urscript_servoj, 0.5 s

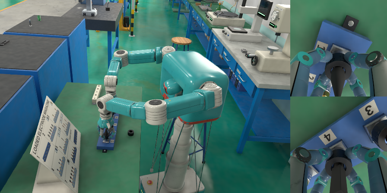R joints 78 36 -74 91 -96 84 -103, 466 -100 62, -1 2 -100, 99 -11 -1, 30, tips 0 -21 123, 21 0 122, 0 22 122, -22 0 122. L joints 86 32 -85 72 -86 77 106, 536 115 64, 0 -1 -100, 65 76 -1, 30, tips 0 20 123, 21 0 123, 0 -23 122, -22 0 123. Torso joints 462. Base. Camera 706 1149 936, -29 -81 -51, -95 30 7
servoj([1.3533, 0.6223, -1.2988, 1.5942, -1.6842, 1.4716, -1.7994]) # right
rq_move(195) # right
set_thumb([0.000, -0.021, 0.123]) # right
set_index([0.021, 0.000, 0.122]) # right
set_middle([0.000, 0.022, 0.122]) # right
set_ring([-0.022, 0.000, 0.122]) # right
servoj([1.4997, 0.5663, -1.4846, 1.2597, -1.5045, 1.3418, 1.8462]) # left
rq_move(195) # left
set_thumb([0.000, 0.020, 0.123]) # left
set_index([0.021, 0.000, 0.123]) # left
set_middle([0.000, -0.023, 0.122]) # left
set_ring([-0.022, 0.000, 0.123]) # left
set_torso([0.462])
set_base([0.000, 0.000, 0.0000])

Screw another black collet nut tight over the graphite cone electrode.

servoj([1.3122, 0.6066, -1.2374, 1.5908, -1.7249, 1.5255, -0.7076]) # right
rq_move(225) # right
set_thumb([0.000, -0.005, 0.114]) # right
set_index([-0.003, 0.000, 0.109]) # right
set_middle([0.000, 0.000, 0.110]) # right
set_ring([0.001, 0.000, 0.110]) # right
servoj([1.4881, 0.5685, -1.4653, 1.2666, -1.5249, 1.3515, 0.7388]) # left
rq_move(225) # left
set_thumb([0.000, 0.007, 0.116]) # left
set_index([0.001, 0.000, 0.113]) # left
set_middle([0.000, -0.003, 0.113]) # left
set_ring([0.000, 0.000, 0.112]) # left
